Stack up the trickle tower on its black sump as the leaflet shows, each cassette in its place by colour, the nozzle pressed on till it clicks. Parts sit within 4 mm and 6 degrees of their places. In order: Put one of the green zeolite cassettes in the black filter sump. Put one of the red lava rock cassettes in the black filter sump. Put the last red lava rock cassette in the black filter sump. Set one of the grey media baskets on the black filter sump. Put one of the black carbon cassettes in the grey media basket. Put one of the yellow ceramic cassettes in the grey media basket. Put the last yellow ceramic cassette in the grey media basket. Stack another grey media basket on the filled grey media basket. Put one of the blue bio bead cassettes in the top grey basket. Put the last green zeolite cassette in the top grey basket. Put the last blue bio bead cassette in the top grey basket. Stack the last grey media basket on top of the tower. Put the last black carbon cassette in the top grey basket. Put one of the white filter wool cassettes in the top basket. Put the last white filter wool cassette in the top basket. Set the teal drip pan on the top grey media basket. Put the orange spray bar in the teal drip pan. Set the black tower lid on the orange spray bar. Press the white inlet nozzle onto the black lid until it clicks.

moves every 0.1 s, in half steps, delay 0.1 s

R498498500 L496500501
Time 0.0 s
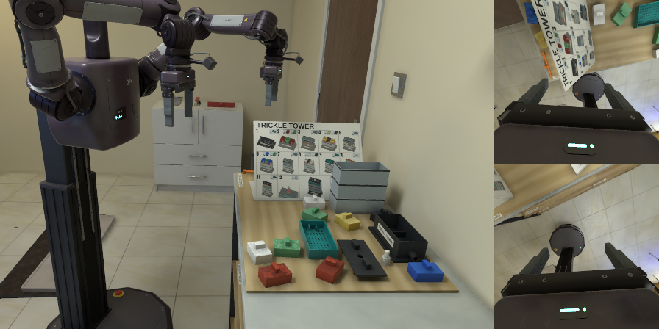C520 R458556488500600500475500403110e391488453 L525557579500600500476500403110e454493608

R498494500 L496494501
R496484501e506484501 L496482503e505488493
R496468503e506466501 L496468501e506470497
R496454503e505456503 L496456501e505460491
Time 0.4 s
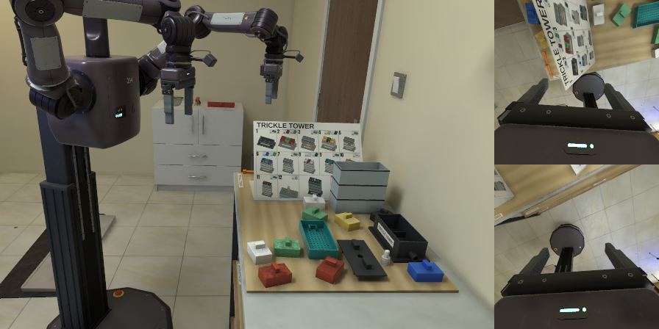C520 R459554488500600500475500403110e391486453 L525555579500600500476500403110e454492607

R496446501e503454508 L496448503e501460484
R498450500e505456507 L496448501e503462483
R498458500e507460505 L496456501e504464489
R498460500e507460503 L498462500e505464493
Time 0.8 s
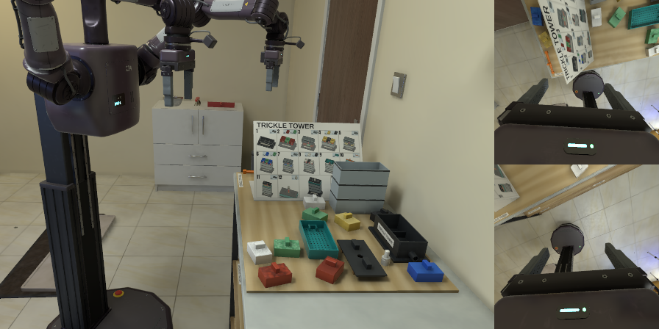C520 R458543488500600500475500403110e391476453 L525544579500600500476500403110e454482606

R498458500e507460503 L498460500e505464493
R498460500e506460501 L496460501e505464493
R496468503e508464497 L494468501e506466501
R496484503e508478497 L496484503e507480503
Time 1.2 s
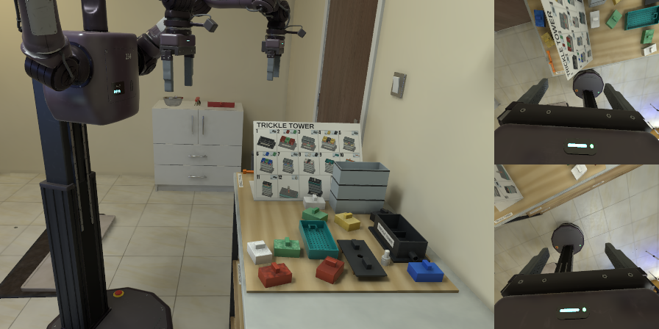C520 R459534488500600500475500403110e391467453 L525535579500600500476500403110e454472606

hold
R498500500
hold
hold
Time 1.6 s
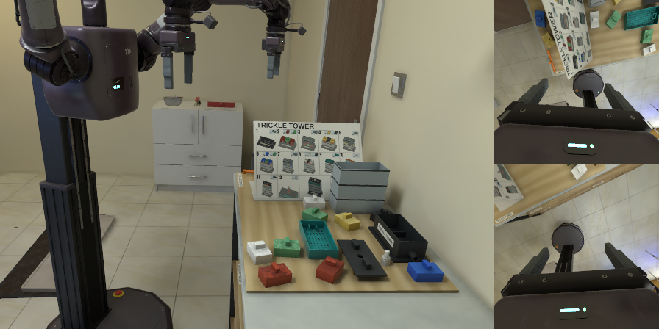C520 R459533488500600500475500403110e391464453 L526534579500600500476500403110e454469608

L494498501
B502500497
B507499490
B514498482
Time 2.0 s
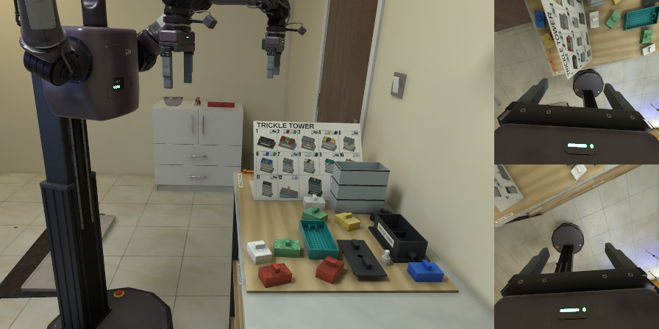C520 R458533488500600500475500403110e391464453 L526534578500600500475500403110e455469607

B520497474
B525496466
B531495458
B535494452
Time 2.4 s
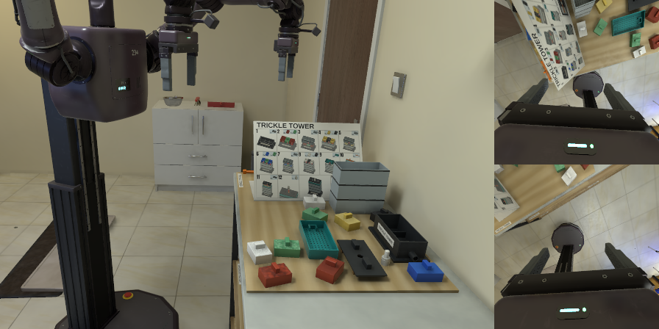C520 R461533476500600500466500406110e391464448 L537534560500600500466500406110e466470596

B539494447
B542493444
B544492440
B545492439
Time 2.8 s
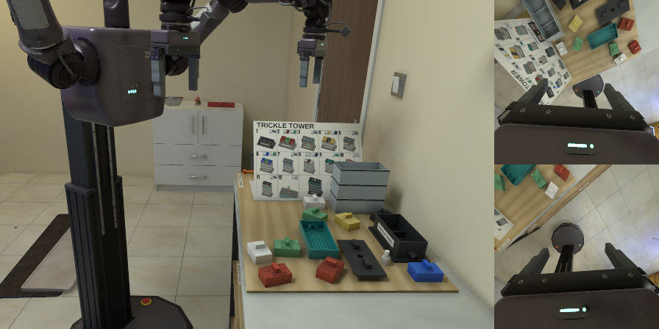C520 R463533454500600500451500413110e389464439 L551534524500600500451500413110e487469574

B545492438
B545492439
B544492441
B541493444
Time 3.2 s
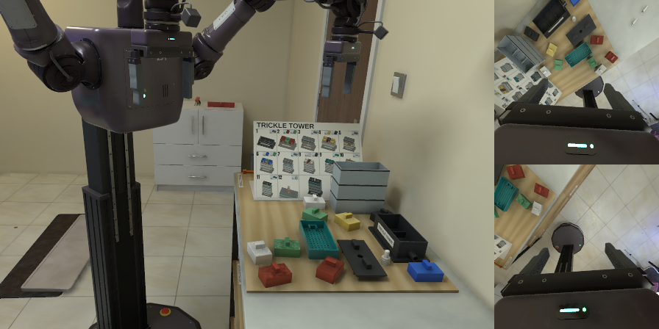C520 R460533429500600500435500424110e385464428 L561534481500600500435500424110e507469542

B538494448
B534494453
B529495460
B524496467
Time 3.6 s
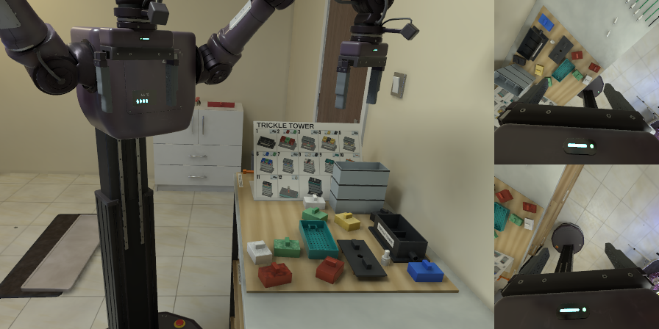C520 R454533409500600500424500435110e379464420 L562534445500600500424500435110e519469512

B519498475
B513499483
B506499492
hold
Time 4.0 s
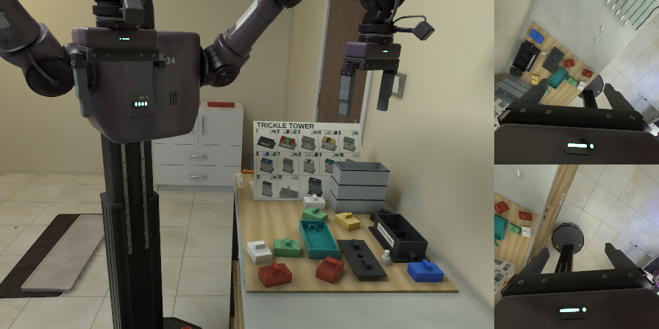C520 R451533400500600500420500440110e376464416 L560534428500600500420500440110e523469497

hold
hold
hold
hold
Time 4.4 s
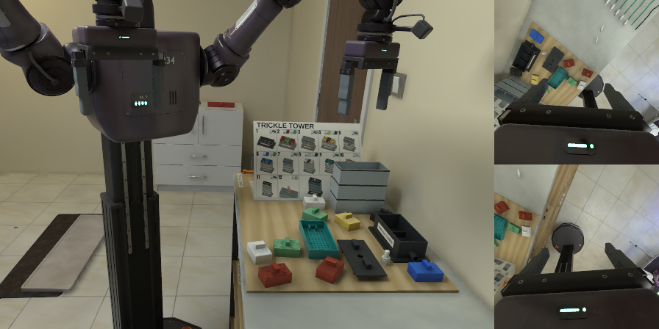C520 R450533401500600500420500440110e376464416 L560534430500600500420500440110e523469496

hold
hold
hold
hold
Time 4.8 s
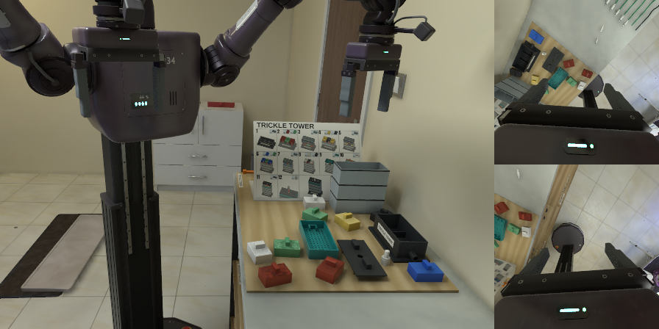C520 R451533400500600500420500440110e376464416 L560534429500600500420500440110e523469496

L497504505500500500460
L497528507500506500460e511506506
L494558511500512500460e528510524
L488584522500516500500e548520541
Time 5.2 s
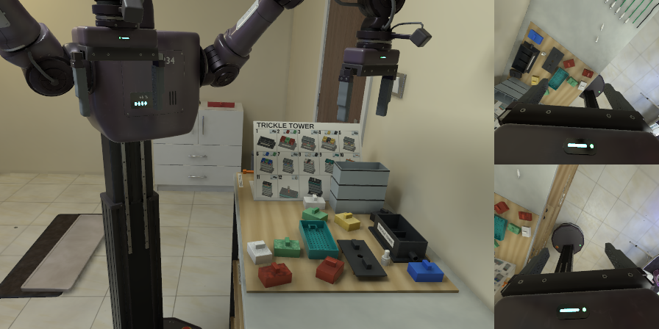C520 R450533401500600500420500440110e376464416 L560538430500600500418500443108e524470497

L480600536498520500460e559532551
L472604549498524500460
L467604556500524500462
L463600557500524500500e550550546
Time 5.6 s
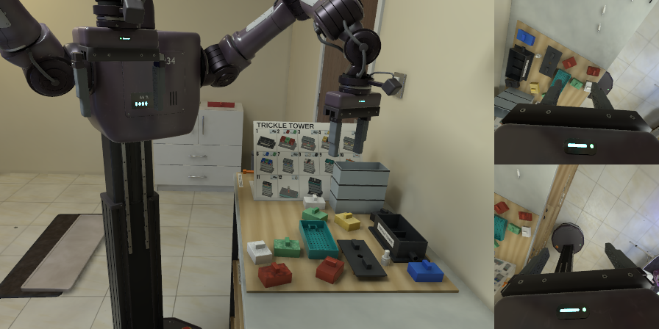C520 R451533401500600500420500440110e376464416 L555561438500600500410500457050e536475509

L461600559500524500500e552560546
L460598562500524500500e548568545
L460596564500524500500e540566542
L462596565500524500500e533568539
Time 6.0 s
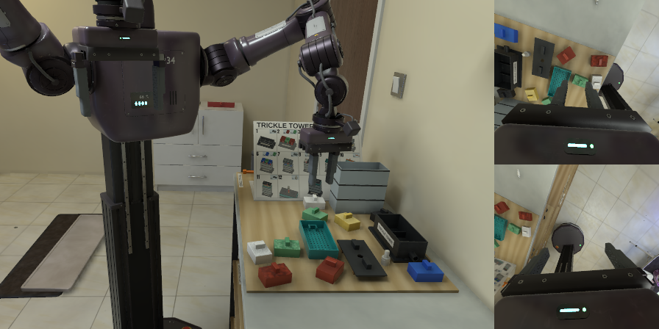C520 R451533401500600500420500440110e376464416 L547584451500600500403500475034e547488521

L462596563500524500500e528570534
L462600561500524500500e523574530
L463600557500524500500e519574525
L471596545500520500500e513574516
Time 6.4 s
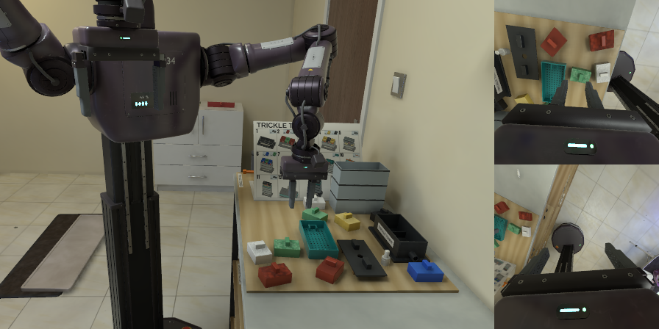C520 R451533401500600500420500440110e376464416 L539606465500600500400500493034e553504529

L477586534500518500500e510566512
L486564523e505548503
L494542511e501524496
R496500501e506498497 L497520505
